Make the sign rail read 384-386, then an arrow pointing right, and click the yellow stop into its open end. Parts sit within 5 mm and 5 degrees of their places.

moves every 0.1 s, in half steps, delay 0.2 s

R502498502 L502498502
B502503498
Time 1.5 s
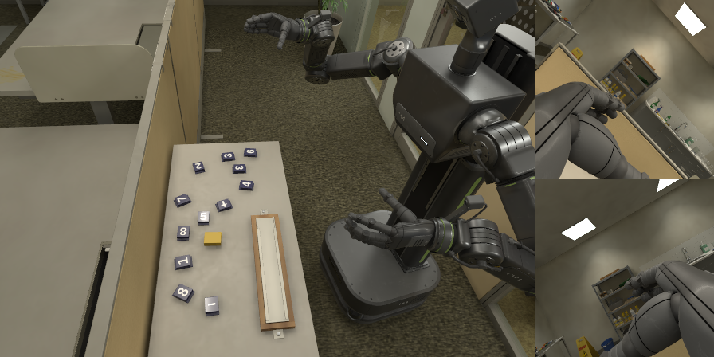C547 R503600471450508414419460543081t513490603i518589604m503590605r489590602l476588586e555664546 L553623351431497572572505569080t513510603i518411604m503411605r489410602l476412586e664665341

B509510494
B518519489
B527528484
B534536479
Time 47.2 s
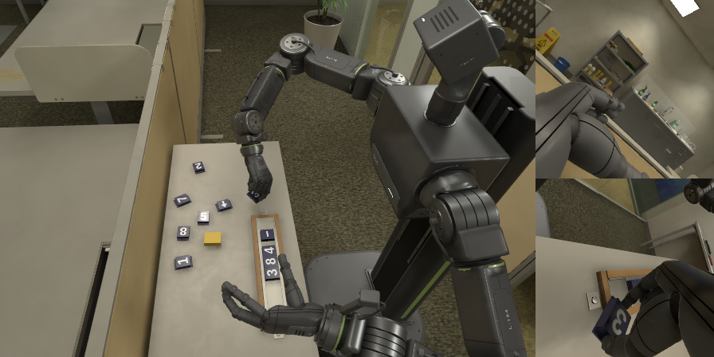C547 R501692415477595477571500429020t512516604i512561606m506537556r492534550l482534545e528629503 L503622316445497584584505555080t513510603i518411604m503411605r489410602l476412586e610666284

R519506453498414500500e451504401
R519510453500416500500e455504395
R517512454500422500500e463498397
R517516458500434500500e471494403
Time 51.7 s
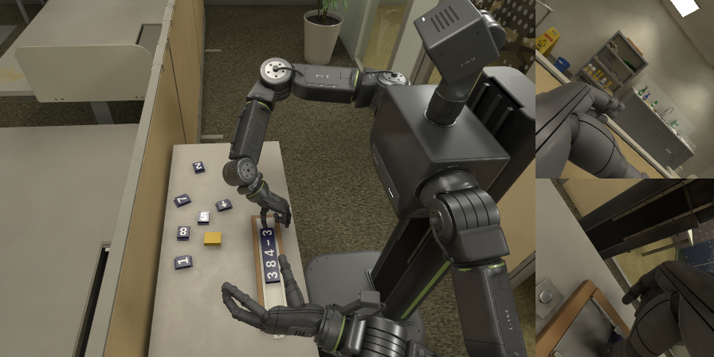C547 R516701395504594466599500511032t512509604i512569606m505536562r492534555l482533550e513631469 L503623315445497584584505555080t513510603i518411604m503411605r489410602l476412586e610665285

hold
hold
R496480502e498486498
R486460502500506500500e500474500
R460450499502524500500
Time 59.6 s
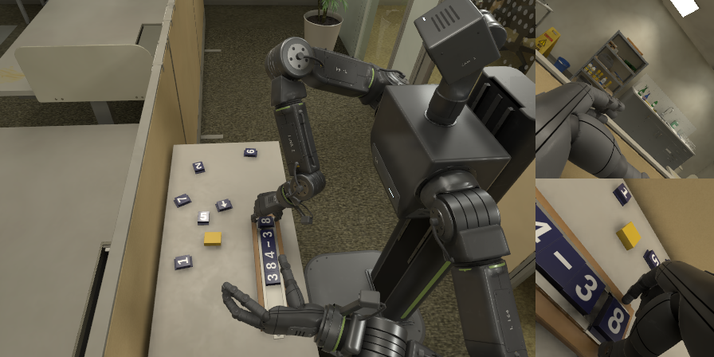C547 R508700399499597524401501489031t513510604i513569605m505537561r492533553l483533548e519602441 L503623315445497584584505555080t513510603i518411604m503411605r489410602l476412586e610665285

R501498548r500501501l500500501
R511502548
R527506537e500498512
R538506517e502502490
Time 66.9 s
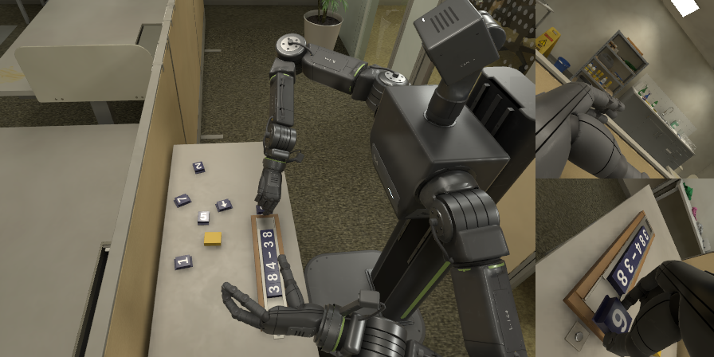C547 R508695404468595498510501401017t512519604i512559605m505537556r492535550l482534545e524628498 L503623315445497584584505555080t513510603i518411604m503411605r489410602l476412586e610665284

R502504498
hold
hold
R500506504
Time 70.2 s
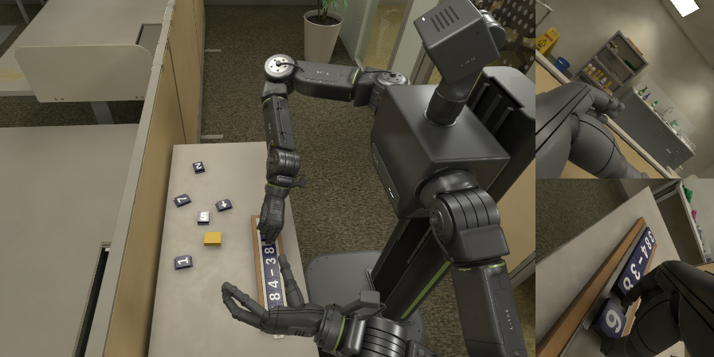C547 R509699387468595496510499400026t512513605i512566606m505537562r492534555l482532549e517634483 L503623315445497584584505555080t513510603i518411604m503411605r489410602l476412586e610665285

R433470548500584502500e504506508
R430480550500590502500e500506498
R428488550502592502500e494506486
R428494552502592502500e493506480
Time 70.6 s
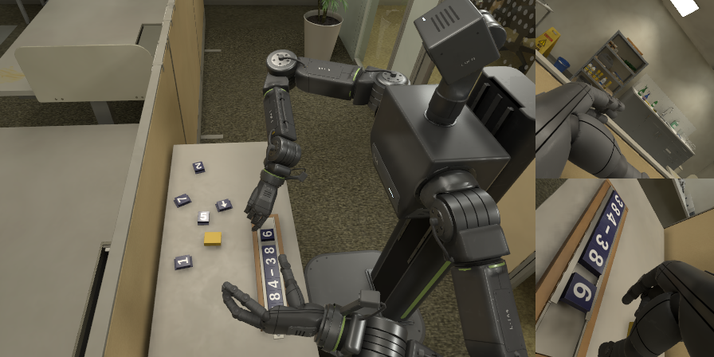C547 R500691393468594508476500403031t512509605i512569606m505537562r492534555l482532550e518633486 L503623315445497584584505555080t513510603i518411604m503411605r489410602l476412586e610665285

R426502552502592504500e487484468
R428508554502588504500e483464459
R432516552502582504500e485450456
R445524546502564502500e489452462
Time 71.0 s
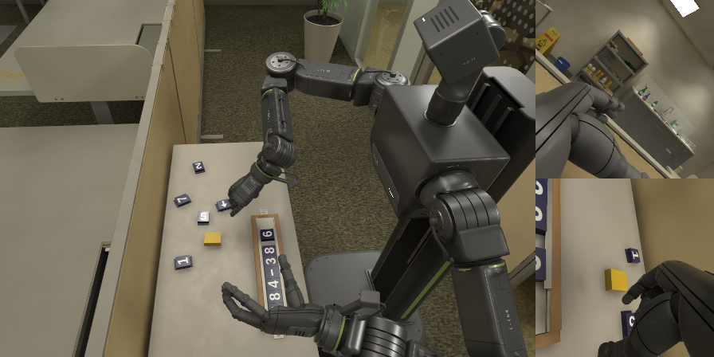C547 R489690402476594523431500427031t512509605i512569606m505537562r492534555l482532550e517634484 L503623315445497584584505555080t513510603i518411604m503411605r489410602l476412586e610665285

R457528539502544502500e491464468
R473520527e497478482
R488510516
hold
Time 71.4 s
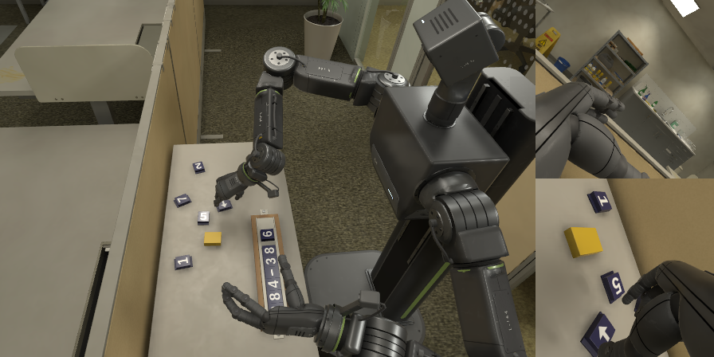C547 R480694410486594531409500459031t512509605i512569606m505537562r492534555l482532550e515627478 L503623315445497584584505555080t513510603i518411604m503411605r489410602l476412586e610666284

hold
hold
hold
R500516508e498500494
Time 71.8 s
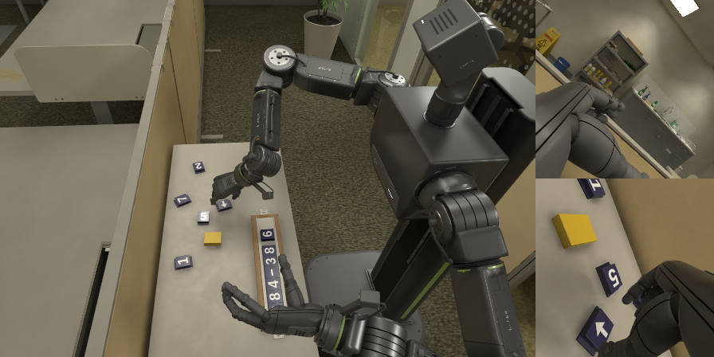C547 R478695412487594532407500463031t512509605i512569606m505537562r492534555l482532550e515625477 L503623315445497584584505555080t513510603i518411604m503411605r489410602l476412586e609666284

R498532514500502498500e498494494
R496542516e498500494
R496540516t500504500i500498500
R496530512500500500500t500509500i500492500
R498520510t500513500i500489500
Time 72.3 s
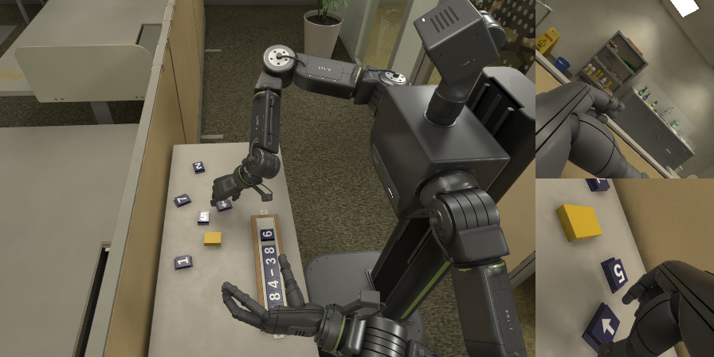C547 R477699413487594533407500463031t512509605i512569606m505537562r492534555l482532550e514625476 L503623315445497584584505555080t513510603i518411604m503411605r489410602l476412586e610666284

Rt500512500i500488500
Rt501501499i501497499
Rt501504499i501493499m500500498r500500499l501501498
Rm500500497r500500497
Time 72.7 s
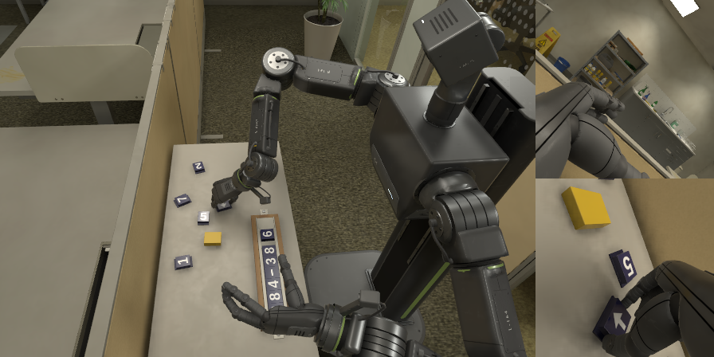C547 R477703414487594533407500463020t512518605i512563606m505537562r492534555l482532550e514627476 L503623315445497584584505555080t513510603i518411604m503411605r489410602l476412586e610666284

Rt501507499i501493499
Rm500500497l500500498
R504490502500498500500m500500497r500500498l500500498
R508472500500492500500
R516458496500478500500
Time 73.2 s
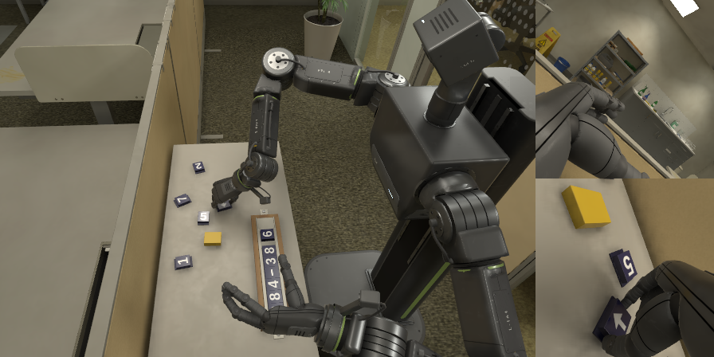C547 R477703414487594533407500463020t512517604i513561606m505537559r492534552l482533547e514627476 L503623315445497584584505555080t513510603i518411604m503411605r489410602l476412586e610666284

R524452491500456498500m500500498r500501499l500501498
R532458489504438494500e515456534
R534466487508426488500
R536476487514422484500
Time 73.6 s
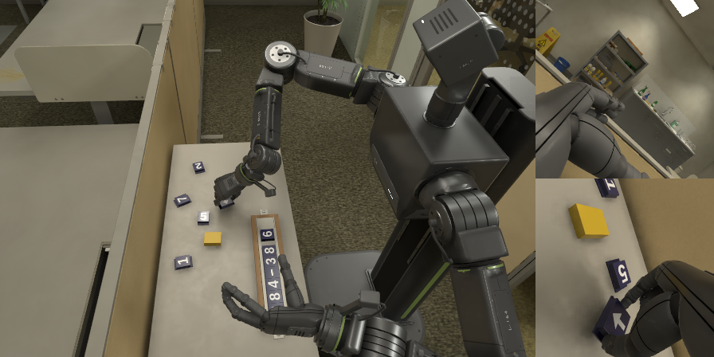C547 R479697413483594531414501450020t512517605i513561606m505537556r492534551l482534546e515624479 L503623315445497584584505555080t513510603i518411604m503411605r489410602l476412586e610666284

R536482485521420483500
R536486485524420485500
R537486483526420487500e505450478
R536488485526420491500e505450474
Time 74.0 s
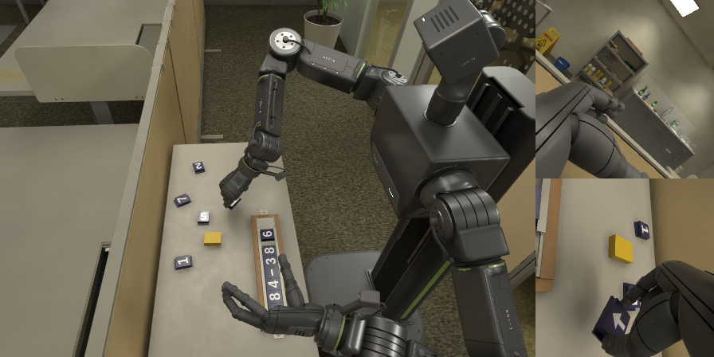C547 R484694411478592531443513419020t512517605i513561606m505537555r492534550l482534545e518616483 L503623315445497584584505555080t513510603i518411604m503411605r489410602l476412586e610665284

R534490485524420495500e503462476
R534492487518418499500e502490498
R536494489512414500500e502506512
R536496491504410500500
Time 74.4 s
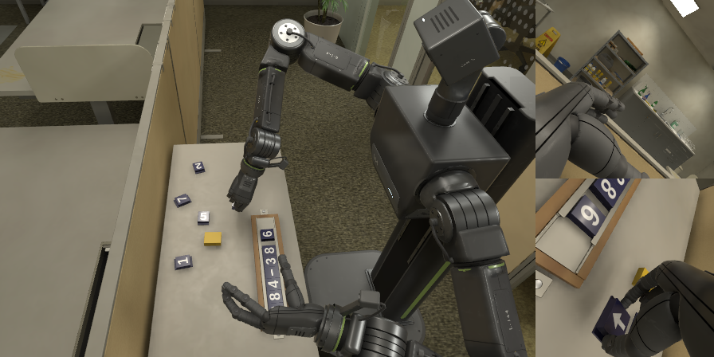C547 R490692408468589532484528405020t512517604i513561606m505537555r492534550l482534545e519609480 L503623315445497584584505555080t513510603i518411604m503411605r489410602l476412586e610666284

R536498493496406498500
R534498493488404494500
R532500493482402487500
R528500493479400481500
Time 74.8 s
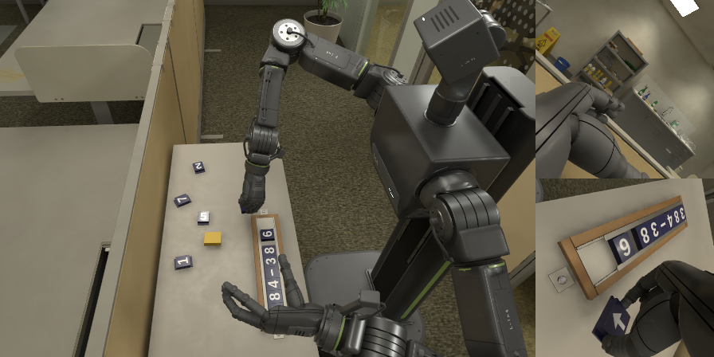C547 R495691406456589515532531410020t512517604i513561606m505537555r492534550l482534545e519610482 L503623315445497584584505555080t513510603i518411604m503411605r489410602l476412586e610665285

R528502493479398477500
R528504493479396473500
R528504491483396473500e479568459
R528508489487400476500e474542435
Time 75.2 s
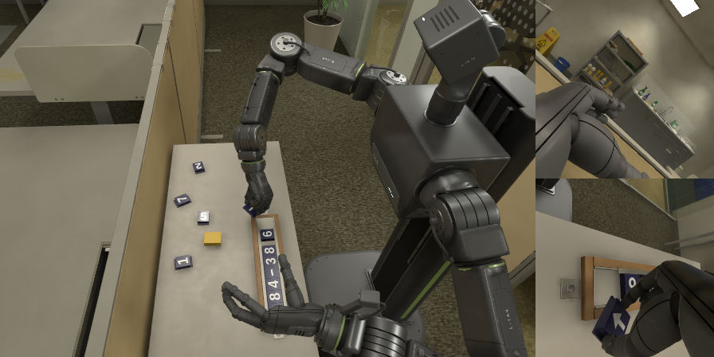C547 R500692403466593484577518439020t512517604i513561606m505537555r492534550l482534545e519622488 L503623316445497584584505555080t513510603i518411604m503411605r489410602l476412586e610665285

R528510487493408480500e474524423
R526516487496422486500e478516425
R522522489498442492500e484508435
R516522492498464496500e489500456
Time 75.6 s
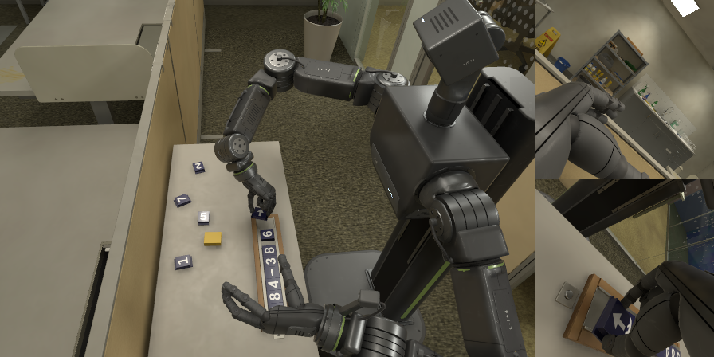C547 R505694401493594466599503488020t512517604i513561606m505537555r492534550l482534545e516631481 L503623315445497584584505555080t513510603i518411604m503411605r489410602l476412586e610666284

Re495498474
R504508500500492500500
R502500502
hold
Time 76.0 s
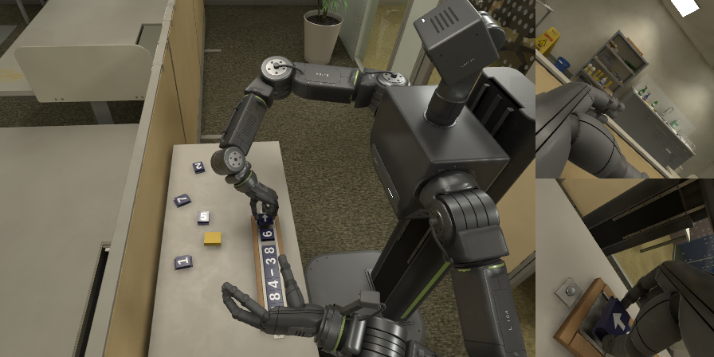C547 R508697399503594465600500508020t512517604i513561606m505537555r492534550l482534545e514631473 L503623315445497584584505555080t513510603i518411604m503411605r489410602l476412586e610666284

Rt502507499i500493499r500501499
hold
R504504502
R506508500498500500500
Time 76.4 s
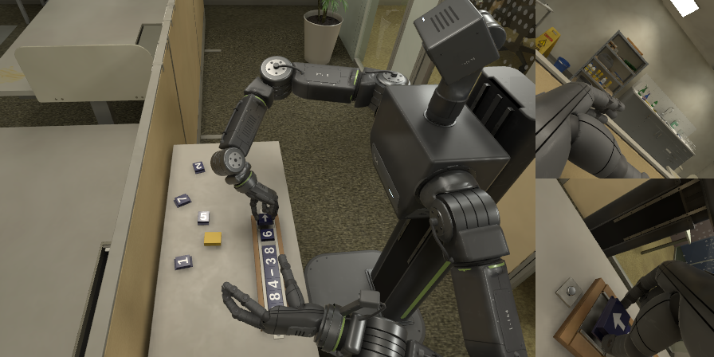C547 R508697399503594465600500509020t513517605i513561606m505537555r492535550l482534545e513631472 L503623315445497584584505555080t513510603i518411604m503411605r489410602l476412586e610665285

R506512500
R504512502t500505499i501495499
R502510502t500502500i500498500
Rt500499500i500501500
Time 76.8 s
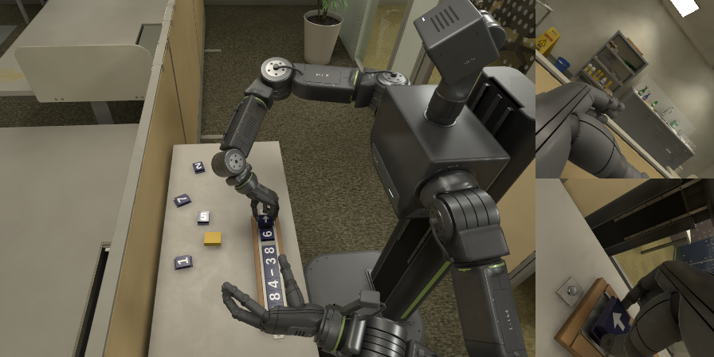C547 R508698399503594465600500509020t514517605i512561606m505537555r492535549l482534545e513632472 L503623315445497584584505555080t513510603i518411604m503411605r489410602l476412586e610665285

R502504502t500499500i500501500
Rt500498500i500502500
R502500502t500497500i500502500
Rt500494500i500506500m500500501r500500501l500500501
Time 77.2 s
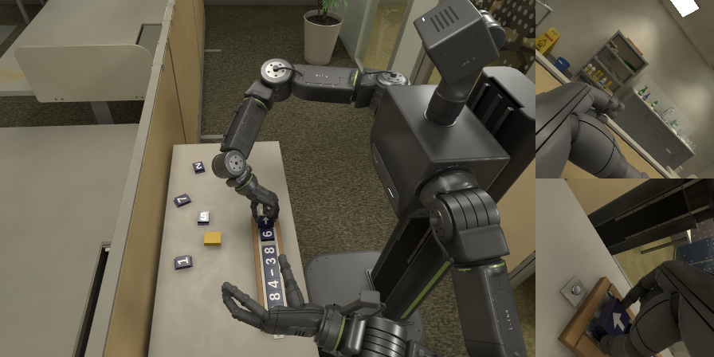C547 R508700399503593465600500509022t514515605i512563606m505537555r492535549l482534545e513633472 L503623315445497584584505555080t513510603i518411604m503411605r489410602l476412586e610665285

Ri500506500m500500504r500499502l500499503
Rt499496500m500500505r500499504
Rm500500505r500499504l500499503
Rr500499504
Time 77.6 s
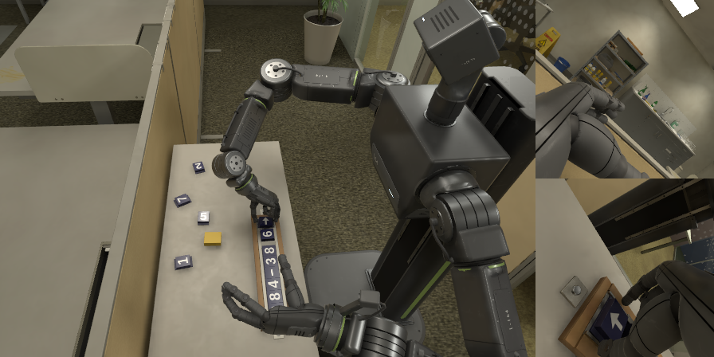C547 R508700399503593465600500509030t514510605i512568606m505537558r492535551l482534546e513633472 L503623315445497584584505555080t513510603i518411604m503411605r489410602l476412586e610665285

R500498510m500500502r500500502l501499502
R499496524l500500501
R499496540l500500501
R501498550l500500501
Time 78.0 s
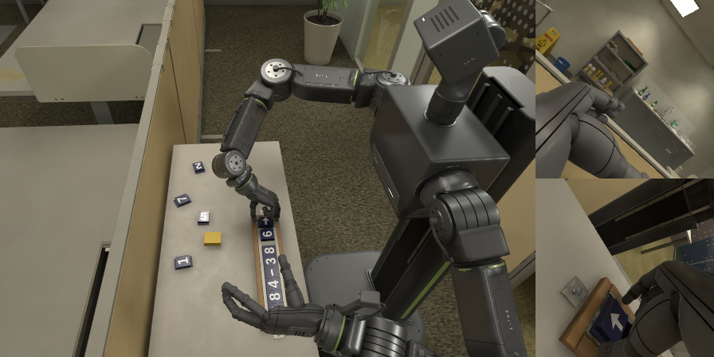C547 R508700400503593465600500509032t513509605i512569606m505537562r492534555l482533549e514633472 L503623315445497584584505555080t513510603i518411604m503411605r489410602l476412586e610665285

R511502548
R527508537e509496532
R538512517
R538508495
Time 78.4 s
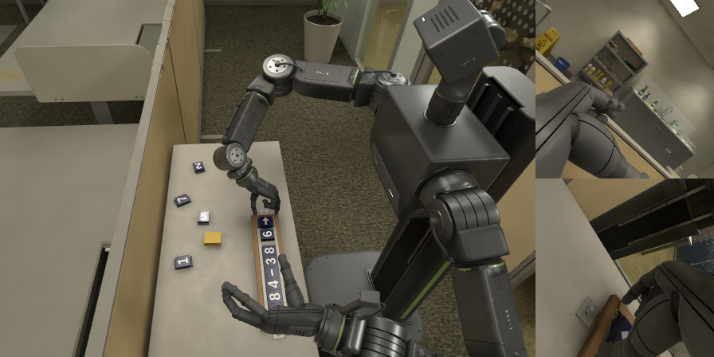C547 R509700407503593464600500509032t513509605i512569606m505537562r492534555l482533550e515633478 L503623315445497584584505555080t513510603i518411604m503411605r489410602l476412586e610665285

R531504477
R521500463
R513500454
R511500450e489504458
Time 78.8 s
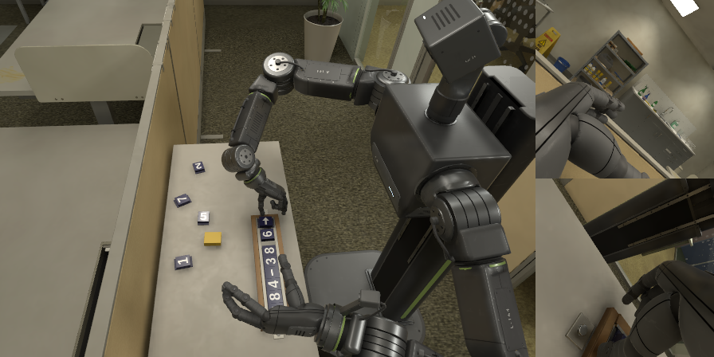C547 R514701406503593465600500509032t513509605i512569606m505537562r492534555l482533550e516633480 L503623315445497584584505555080t513510603i518411604m503411605r489410602l476412586e610665285

R509500454e489502456
R507498464
R505498476
hold
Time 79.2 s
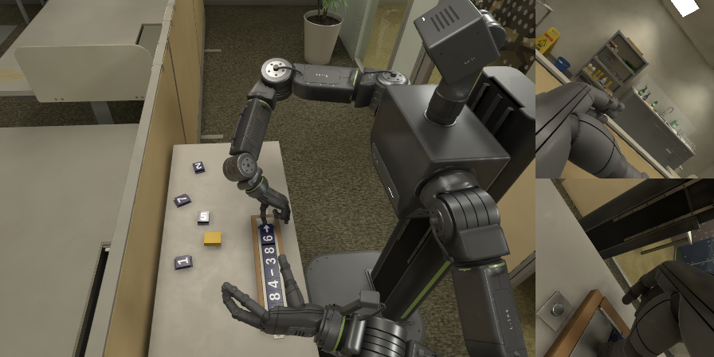C547 R516701398503594465600500509032t513509605i512569606m505537562r492534555l482533550e514633474 L503623315445497584584505555080t513510603i518411604m503411605r489410602l476412586e610665285

hold
Rt499501500
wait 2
R498480500500504500500t498494500i500506500
R492462500502510500500t498493500
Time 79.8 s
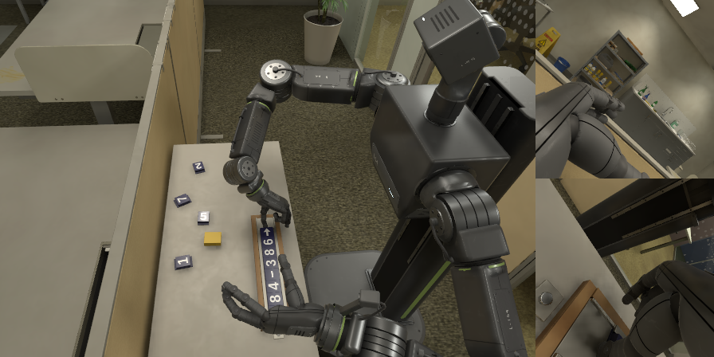C547 R516701396503593465600500509032t514509605i512569606m505537562r492534555l482533550e513633471 L503623315445497584584505555080t513510603i518411604m503411605r489410602l476412586e610665285

R482454497506530500500t498493499
R474458497512552502500t499496499e503460520 Le498498498
R468466495518570507500t500499500e505452520
R464474495522582509500t501501500e507444520
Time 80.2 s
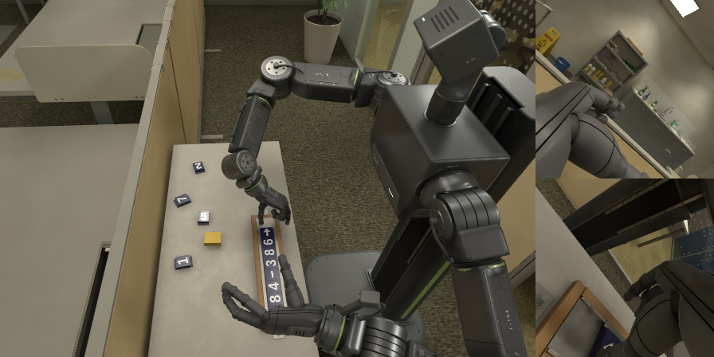C547 R514696395500594466600500500041t512503604i512575606m505537562r492534555l482533550e513631472 L503623315445497584584505555080t513510603i518411604m503411605r489410602l476412586e610665285

R464478493524588513500e508434508
R464484491526592513500e508424494
R466486491530592513500t500501500
R464488491532592509500
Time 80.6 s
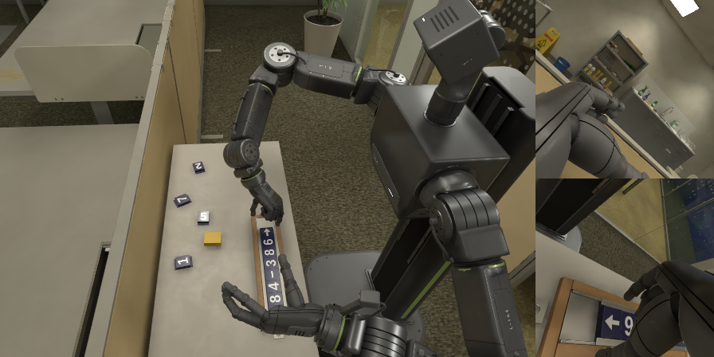C547 R507692394483597483590508457041t513503604i512575606m505537562r492534555l482533550e514623475 L503623315445497584584505555080t513510603i518411604m503411605r489410602l476412586e610665284

R462490491532590505500e510420436
R462492491532590501500e510434432
R460492491530588497500e508456436
R458492491526588493500e501484450
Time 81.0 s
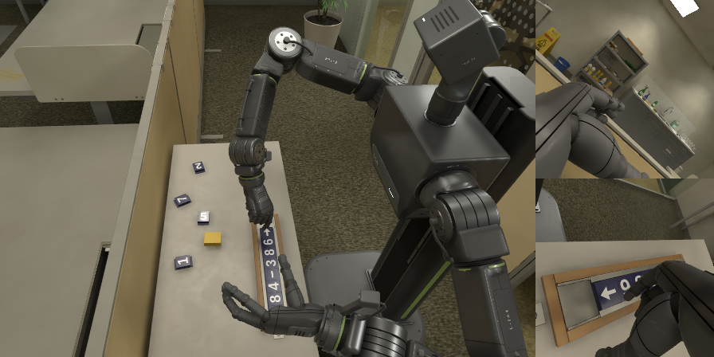C547 R501691394477597511557523421040t513503604i512575606m505537562r492534555l482533550e516610469 L503623315445497584584505555080t513510603i518411604m503411605r489410602l476412586e610665284

R458494493518588487500e497502468
R458496495511588482500e492520486
R458498497501588482500
R456498499491586482500
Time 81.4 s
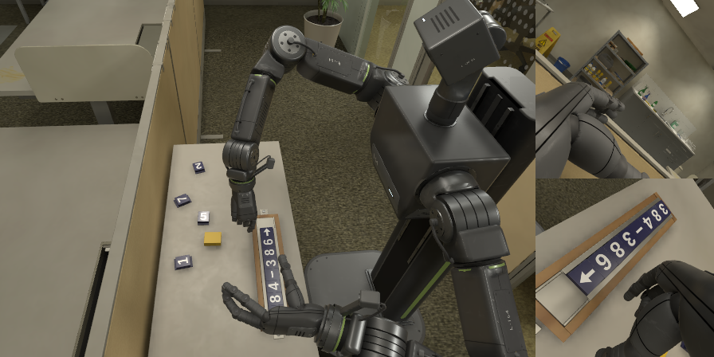C547 R494690393493594532515533407040t513503604i512575606m505537562r492534555l482533550e516605461 L503623315445497584584505555080t513510603i518411604m503411605r489410602l476412586e610665284

R456498501482588485500e495520526
R458498501474588487500
R460500503470590493500e501510542
R462502505466590497500e503506542
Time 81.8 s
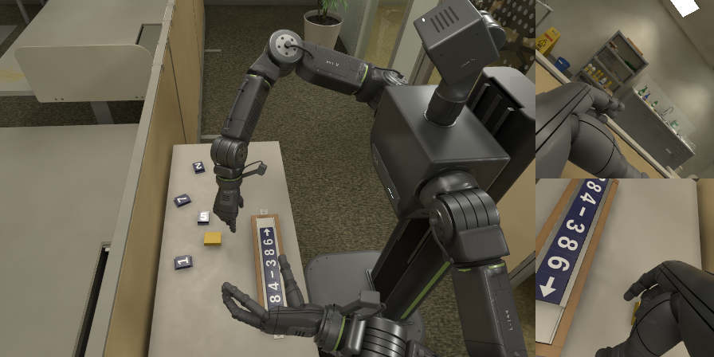C547 R488689392518595525472529408040t513503604i512575606m505537562r492534555l482533550e515608462 L503623315445497584584505555080t513510603i518411604m503411605r489410602l476412586e610665284

R464502503466590503500e507490530
R466504503466590505500e508484516
R470504499468588507500e501504518
R470506497470588507500e493548534
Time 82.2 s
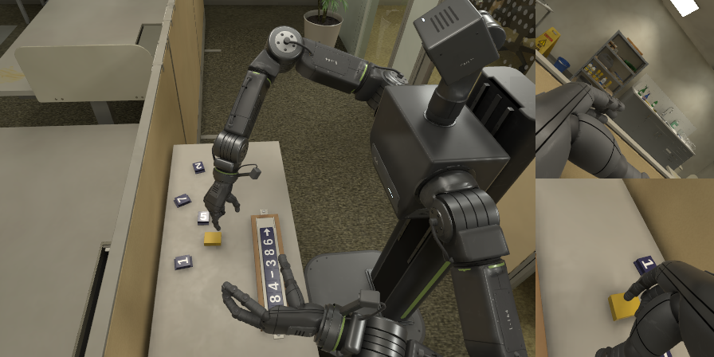C547 R481690392524597497431515430040t513503604i512575606m505537562r492534555l482533550e516608468 L503623315445497584584505555080t513510603i518411604m503411605r489410602l476412586e610665284

R468508495472586509500e487576532
R462510495474582509500
R466514491480566507500
R476518489486548506500
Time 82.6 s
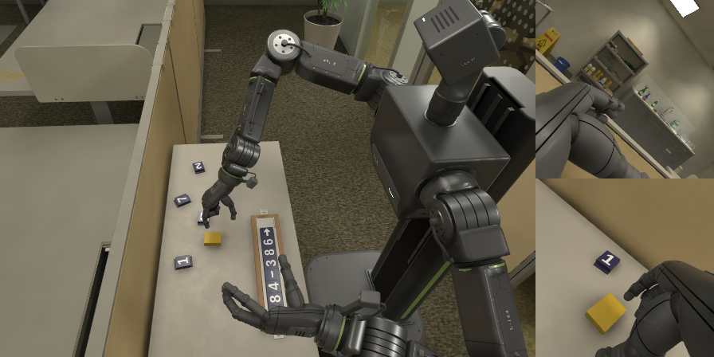C547 R476692390513595473405504468040t513503604i512575606m505537562r492534555l482533550e516612472 L503623315445497584584505555080t513510603i518411604m503411605r489410602l476412586e610665284

R486516492492528504500
R494510496496514502500
hold
hold
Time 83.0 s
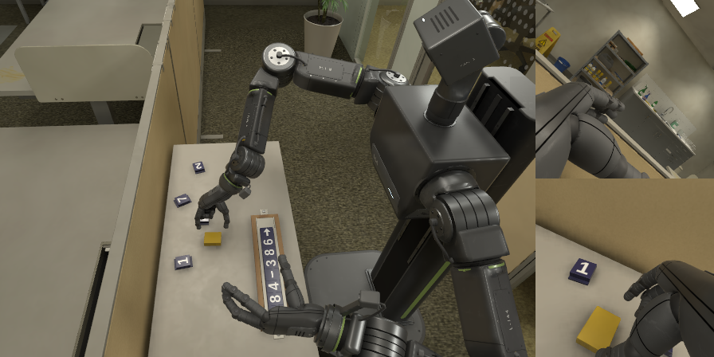C547 R472694388502593464400500494040t513503604i512575606m505537562r492534555l482533550e514622472 L503623315445497584584505555080t513510603i518411604m503411605r489410602l476412586e610665284

hold
hold
R502516498
R502532492
R502542488
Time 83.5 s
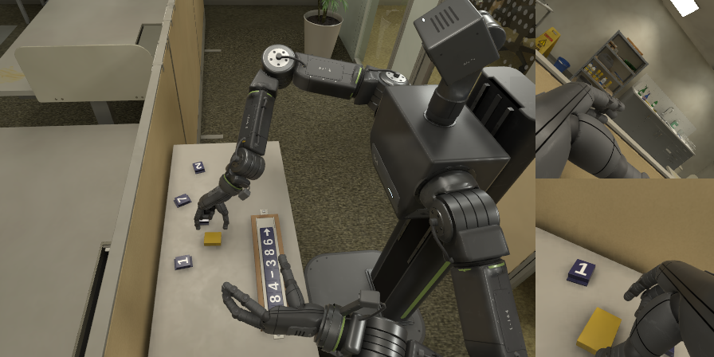C547 R472695388502593463400500495040t513503604i512575606m505537562r492534555l482533550e514623472 L503623315445497584584505555080t513510603i518411604m503411605r489410602l476412586e610665284

R502540488t500503500i500499499e495524476
R502530490500500500500t500508500i500494499e497518482
R502520494t500512500i500489500
Rt500511500i500487500
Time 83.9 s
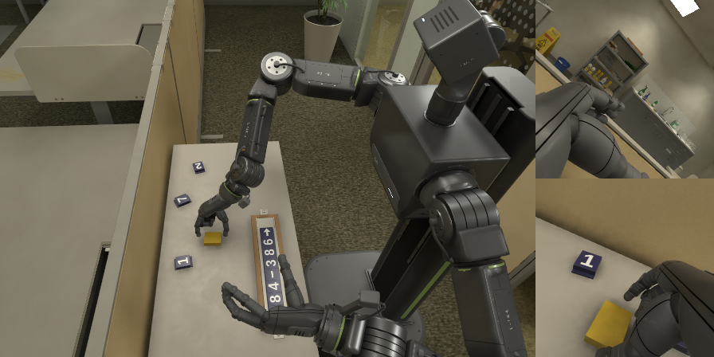C547 R472701386502593463400500495038t513505604i512574605m505537562r492534555l482533550e513627469 L503623315445497584584505555080t513510603i518411604m503411605r489410602l476412586e610665284

Rt500510500i501488500
Rt500501500i501498500
Rt500504499i501495499m500500498r500500498l500500498
Rm500500497l501500498
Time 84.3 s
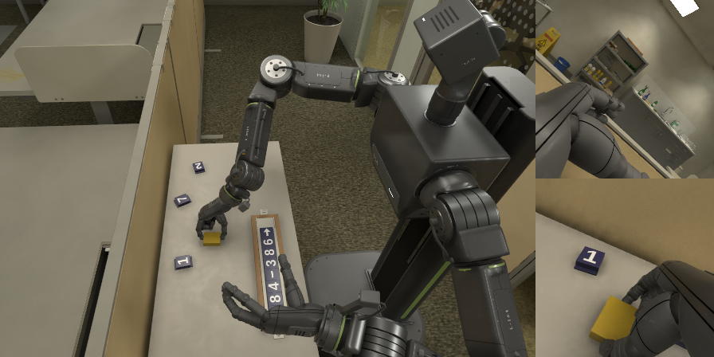C547 R472703385502593463400500495027t513512605i512567606m505537562r492534555l482533550e513628468 L503623315445497584584505555080t513510603i518411604m503411605r489410602l476412586e610665284

Rt500506499i500493499r500500498
R506490502m500500497r500500498l501500498
R510470504
R530450513i501494500m500500497r500500498l500500498
R561436526500498500500e511454542
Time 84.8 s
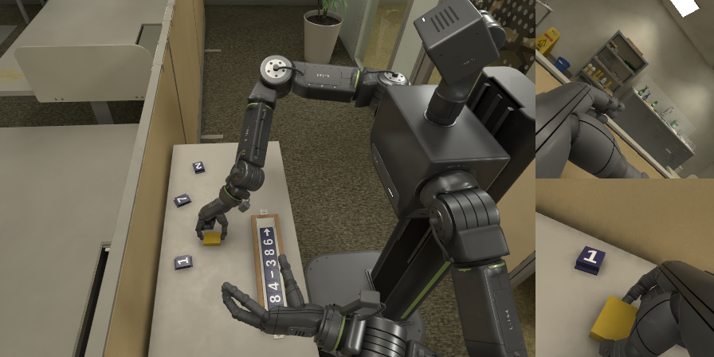C547 R472703385502593463400500495027t513512604i512566605m505537559r492534553l483533548e513628468 L503623315445497584584505555080t513510603i518411604m503411605r489410602l476412586e610665284

R599440541500496500500e516456559
R631452552500494500500r499501498l500501499e520464569
R642474558500492500500e522484571
R642496558500492498500e520504561
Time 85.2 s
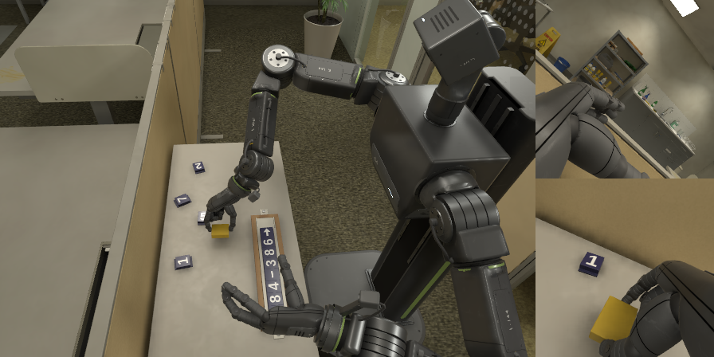C547 R480694388502593463400500494027t513512604i513566605m505537556r492534551l482533546e514622474 L503623315445497584584505555080t513510603i518411604m503411605r489410602l476412586e610665284

R621516548e513518544
R589530535500496498500e505524526
R555530522 L502498502
hold
